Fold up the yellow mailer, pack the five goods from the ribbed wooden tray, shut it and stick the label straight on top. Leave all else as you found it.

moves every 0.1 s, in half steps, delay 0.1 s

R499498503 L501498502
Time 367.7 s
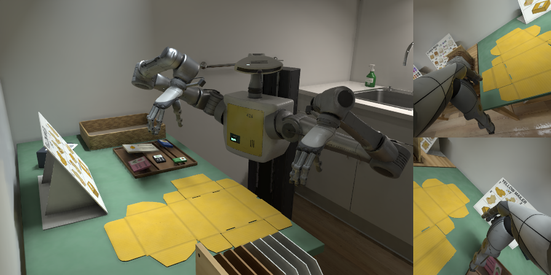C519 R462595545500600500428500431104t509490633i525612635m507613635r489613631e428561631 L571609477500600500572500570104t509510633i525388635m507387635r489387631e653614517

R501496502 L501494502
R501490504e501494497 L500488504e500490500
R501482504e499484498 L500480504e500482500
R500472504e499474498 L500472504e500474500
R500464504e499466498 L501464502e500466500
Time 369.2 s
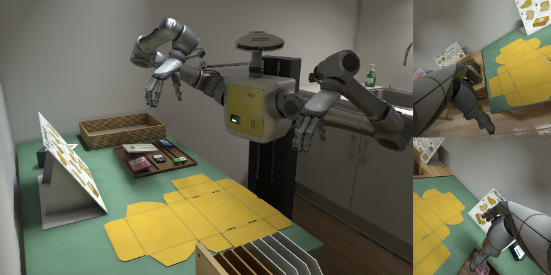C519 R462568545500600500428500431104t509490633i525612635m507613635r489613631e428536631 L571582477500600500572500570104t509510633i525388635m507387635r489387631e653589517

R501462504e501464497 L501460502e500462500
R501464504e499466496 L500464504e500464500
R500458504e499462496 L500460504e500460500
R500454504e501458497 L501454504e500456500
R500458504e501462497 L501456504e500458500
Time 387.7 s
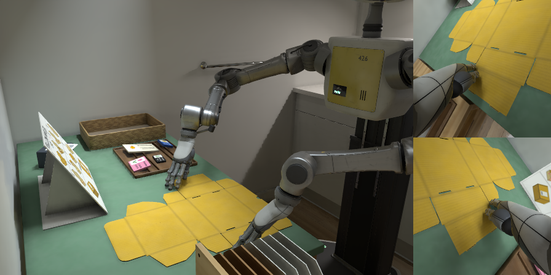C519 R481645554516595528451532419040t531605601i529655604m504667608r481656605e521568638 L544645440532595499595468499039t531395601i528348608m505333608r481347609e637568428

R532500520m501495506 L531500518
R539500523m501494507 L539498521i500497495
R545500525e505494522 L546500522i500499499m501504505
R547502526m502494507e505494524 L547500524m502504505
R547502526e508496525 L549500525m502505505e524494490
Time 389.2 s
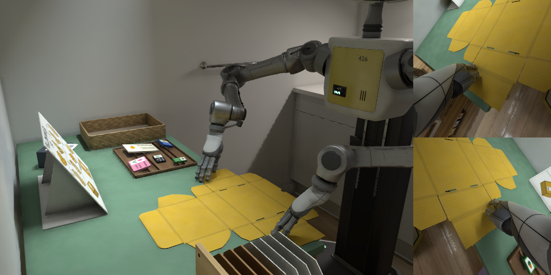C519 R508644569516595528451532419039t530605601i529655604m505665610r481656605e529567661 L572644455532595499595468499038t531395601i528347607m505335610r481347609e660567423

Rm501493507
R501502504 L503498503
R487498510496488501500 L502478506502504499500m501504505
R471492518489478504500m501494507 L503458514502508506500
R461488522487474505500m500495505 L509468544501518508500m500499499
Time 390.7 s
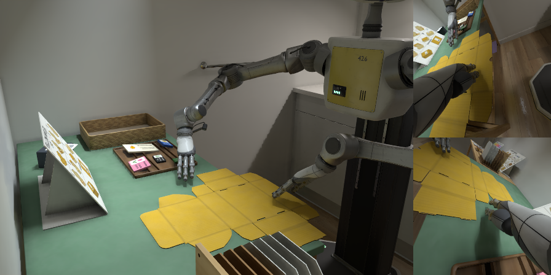C519 R478650567503600496504496400039t530605601i529655604m504666610r481656605e526565656 L581645499510599493582488444037t531395601i528348608m505337614r482349612e660578427

R446524483483474500500 L505538513
R451522485486474502500 L503538501r499496495
R454518486486478503500 L502536499
R470514490490484502500 L503528497
R491508495 Lm500497495r500497496
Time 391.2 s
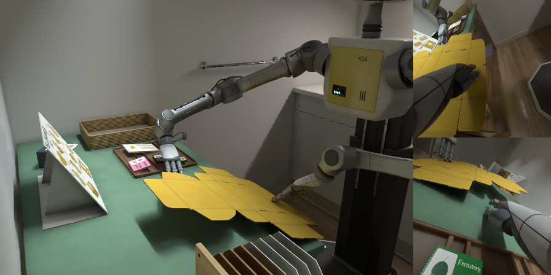C519 R464656562506598480527479406039t530605601i529655604m504666610r481656605e523577631 L581654502508600494579490440037t530395601i528348608m504337614r481346608e661585431

R504500483501494502500 L503502501m500497496r500497496
R513496458503488501500 Lr499497496
R521496435503484501500 Lr499498495
R526498427503486501500 Lr500498495
R532498429500490500500 Lr500501499
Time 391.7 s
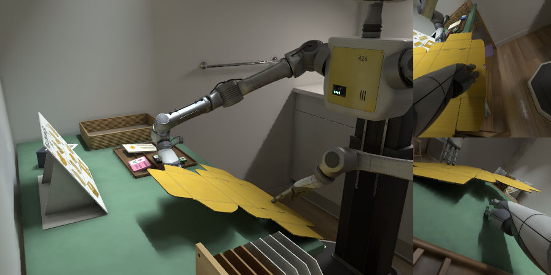C519 R467657551508598480537479410039t530605601i529655604m504666610r481656605e522578615 L582655502507600494580491440037t531395601i528348608m505337614r481344605e661586431

R536498434500496500500 Lm500497496r500500498
R539496437 Lm499497495r500501502
R540496439 Lm499496494r500502503
R530496451 L503490501m499496494r500502504
R516496476 L502476499m499496494r500500501
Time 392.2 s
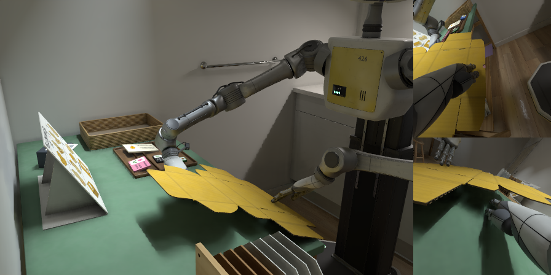C519 R476657533509598481540479411039t530605601i529655604m504666610r481656605e524580610 L582655502508600494579490440037t530395601i528348608m505336613r481344605e661586431

L500458500499498498500m499497494r500501501
R501498504 L498442505499494498500m499499497r500499499
L480446510501488502500m500498497
L446468515503478507500m501500499
L419486520504470511500m501499499
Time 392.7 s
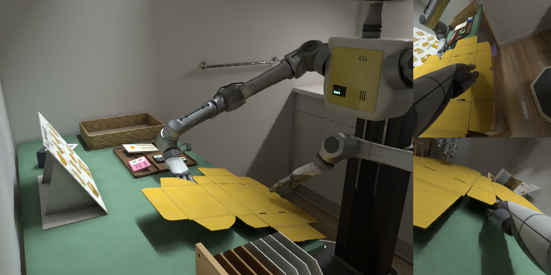C519 R477657531509598481540479411039t530605601i529655604m504665610r481656605e524581610 L578643503507600495584492446037t530395601i528348608m504337614r481344605e659582429

L409496520505468513500m500499499
Rm501500499 L415508519505470513500m500499498
L433524516504476511500m500498498
L457538511504484509500m500497496
Rm500499501 L483548505e502532525
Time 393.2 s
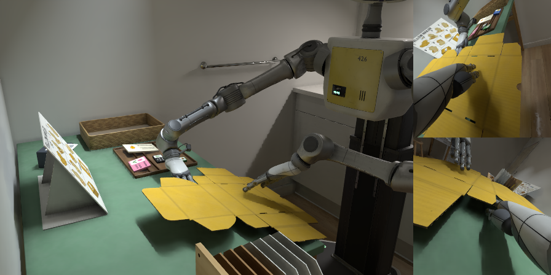C519 R477657531509598481540479411039t530605601i529655604m505665610r481656605e524581610 L556646508499600501595502469036t530395601i528348608m505338615r481344605e648596440

L498556501m500497496e509524518
Rm500499502 L504560500498500501500e510524520
L504552500m500499498
Rm499501499 L504534500m501502501
Ri501502498m499503497 L504526500i501499498m502504504
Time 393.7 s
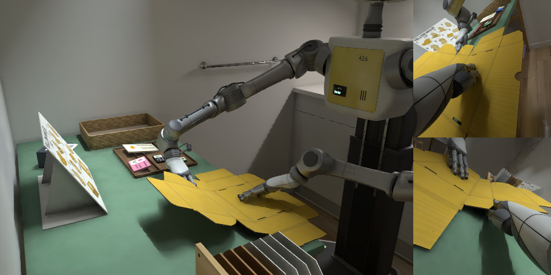C519 R477657532508598481540479411038t530605601i528653606m505664612r481656605e524581610 L555656508492600502595508471038t531393598i528346606m503331607r481343604e652604446

Li501499498m502505504
Ri501502498
Ri501502498m500501499 Lt499504505i502499498m502504503r500501502
Ri501502497m500501499 Li502499498m502503502
Ri501500499m500500499 Lt499505506i502499497m502504504r500502503
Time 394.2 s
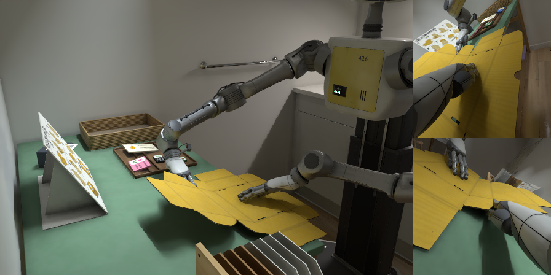C519 R477657531508598481540479411040t530605601i529656604m505667610r481656605e524581609 L554657508491600503595510471038t532391596i528345605m504331605r481342604e653605446

R503494501i501497503m500499501 Li502499497m502505505r499501501
R504476500500494500500i501498502m500500499 Lt498506507i502499497m502505506
R507454501500490500500i502503495m500502497 Lt498508510i502499497m501506507
R515444505498486501500i503505492 Li502498495m501506508r499503503
R523444508498480501500i502506491 Lt498508510i502497495
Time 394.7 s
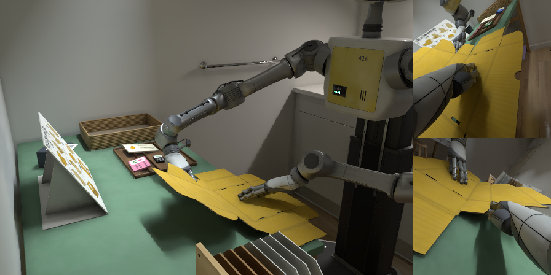C519 R478651531509598482544480412037t530605601i528650610m505666609r481656605e523579611 L554657508491600503595510471039t531392597i529344604m505331604r481341602e653605446

R530446511503478501500i502506490m500500501 Lt498509510i501497493m502507509r500505505
R536450514505478502500i502507489m500499502 Lt497509510i501496493m502507510r500505506
R540456518511482506500i502505491e489470537 Lt498509510i499501500m502508510
R542462524517486510500i503505492e487462542 Lt498509510i499503504r500504505
R545468527521490515500i503502497e490466545 Lt497510511m501509510
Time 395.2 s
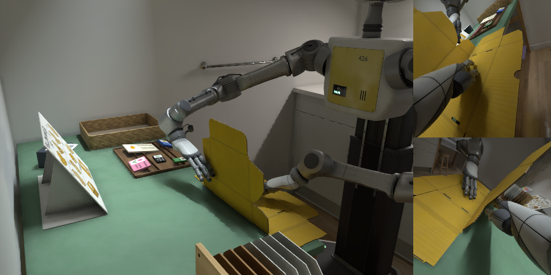C519 R486638536507599490559488420040t530605601i528656601m505666610r481656605e520573621 L554657508491600503595509471039t531392597i530342599m505332607r481344606e653605446

R548474528525494518500i503501499 Lt497512513i499502504
R550486527525496518500i503500500 Lr500503503
R550498527525496518500i504500501 Lt497510512m502510511
R547514524521498515500 Li500501501
R540528518516498513500i504499502 Lt497511512m502510511r500502502
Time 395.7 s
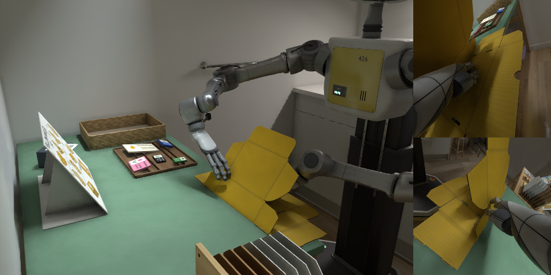C519 R498635544489599513562517423041t530605601i529657600m505666610r481656605e519564633 L554656508491600503595509471038t531393598i529344604m504333608r481345606e653605446

R524524512509498507500i503499502 Lt497513514m502510511
R514518507i506495507 Lr501501502
Ri506494508m500501499 Lt497511512m502511511r501501501
R507512501i507494508 Lt497513513m502510511
Ri508494509m501501498 Lt497512513m502511511
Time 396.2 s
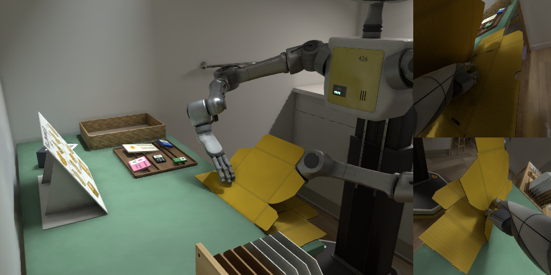C519 R502637546487598516560520422042t530605601i523660597m504667609r481656605e519565636 L554656508490599503595510471039t531394599i529345605m505334609r481345607e653605446

Ri509493509m501500499 Lt496513515r501500500
Ri510494507m501499501 Lm502510510
Ri511493508 Lt497512513m502511511r500499499
Ri512493508 Lt496515515
Ri513493508m500499501 Lt496516515r499499499
Ri514493509 Lt496516516
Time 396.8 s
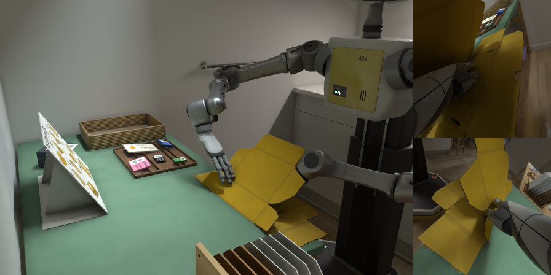C519 R502637546488598515560520422042t530605601i523659598m505666609r481656605e519565636 L554656508490599503595510471038t531393599i529345605m505334610r481344606e653605446

Ri515492510
Ri516491511 Lt496515515
Ri516487514 Lt496517516
Ri516486514 Lt496517517
Ri517486514 Lt495518517
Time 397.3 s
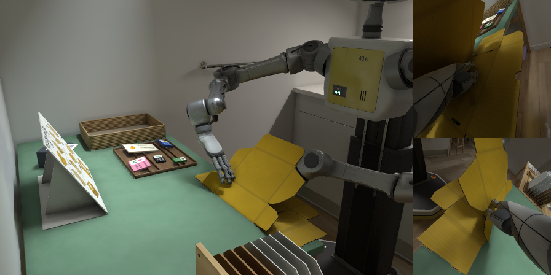C519 R502637546488598515559520422041t530605601i525659600m505666610r481656605e519565636 L554656508490599503595510471038t531394599i529345605m505334610r481344605e653605446

Ri517486513
R502512506i517485513 Lt495519518
R480500499499492498500i517485513 Lt495518517
R452486493487492490500i516485513
R437492489479492485500i512488509 Lt495519518
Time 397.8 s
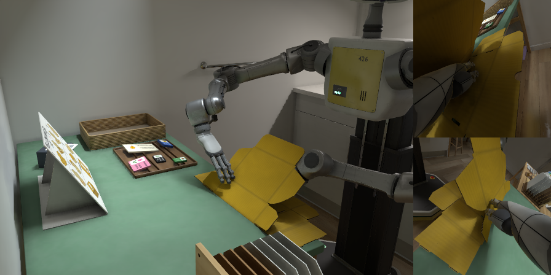C519 R500636545490599513559516421039t530605601i534654605m505666610r481656605e519565635 L554656508490599503595510471038t531394599i529345605m505334610r481344605e653605446

R434506486475496482500i505492505
R430520492479502485500i501498502 Lt495519518
R424528503483510490500i497501500 Lt495520518
R422534521495518498500i493504497e500508457
R425538539509524507500i490510492e498496473
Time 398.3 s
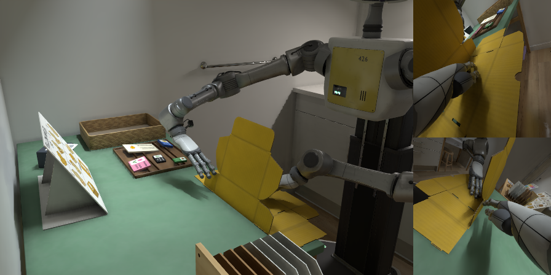C519 R482639542506600493559490420033t530605601i544642615m505666610r481656605e520571625 L554656508491600503595510471039t531394600i529345605m504334610r481344605e653605446

R448524532510518509500i492510492 Lt495520518m503510510
R480510515505508507500i492507494 Lt495521519
Ri494503497
hold
Lt495519518
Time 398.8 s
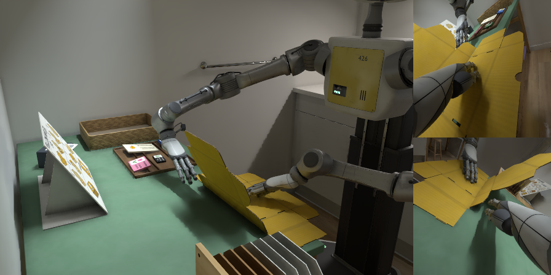C519 R471645548502600496549496413039t530605601i530654605m505666610r481656605e519570622 L554656508491600503595510471039t531395600i529345605m504335611r481344605e653604446

hold
R499500498 Lm503509509
R501500497 Lt496518517
R501500497 Lt496517517
hold
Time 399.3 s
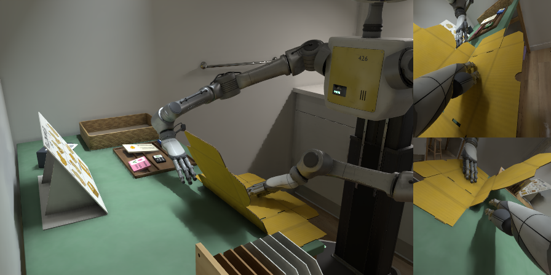C519 R471645548502600496549496413039t530605601i529655605m505666610r481656605e519570622 L554656508491600503595510471039t531395600i529345605m504335611r481344605e653604446

hold
R512502513503514501500
R525504524505528502500
R534504531503532501500
R541502531503526501500
